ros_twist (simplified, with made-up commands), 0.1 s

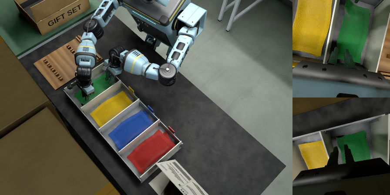R 678 -26 76, 19 -4 -98, -19 -98 0, 20. L 511 7 81, 40 -9 -91, -20 -98 1, 20. Base. Camera 1100 751 1479, -39 -31 -87, -61 79 0

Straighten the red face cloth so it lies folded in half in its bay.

right_twist: {linear: {x: 0.001, y: -0.001, z: 0.014}, angular: {x: 0.00, y: 0.00, z: 0.00}}
right_gripper: {position: 0.020}
left_twist: {linear: {x: -0.004, y: -0.004, z: 0.009}, angular: {x: 0.00, y: 0.00, z: 0.00}}
left_gripper: {position: 0.020}
cmd_vel: {linear: {x: 0.000, y: 0.000}, angular: {z: 0.00}}
